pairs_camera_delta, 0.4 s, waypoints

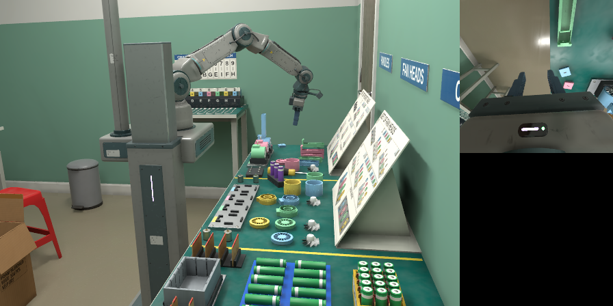R 311 -153 2081, -8 88 47, -23 44 -87, 46. Base. Camera 1285, -4 -97 -24

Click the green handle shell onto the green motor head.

position x=+64 y=+45 z=-56 rotation rx=-10.5 ry=-4.5 rz=+6.9 | base forward=+0 left=+0 turn_left=+0.0
